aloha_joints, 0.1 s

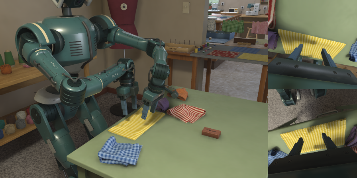R joints 65 14 -84 108 62 -96 91, 360 16 857, 8 1 -100, 0 100 1, 65. L joints 77 11 -89 72 -89 92 60, 457 19 861, -27 0 -96, 0 -100 0, 65. Torso joints 389. Base. Camera 974 -866 1362, -52 78 -35, 83 55 -2
[1.339, 0.194, -1.547, 1.250, -1.547, 1.613, 1.055, 0.59, 1.142, 0.248, -1.471, 1.878, 1.089, -1.671, 1.581, 0.59, 0.389, 0.000, 0.000, 0.000]

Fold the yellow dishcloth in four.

[1.332, 0.192, -1.552, 1.243, -1.552, 1.605, 1.051, 0.59, 1.136, 0.249, -1.477, 1.869, 1.079, -1.661, 1.574, 0.59, 0.389, 0.000, 0.000, 0.000]
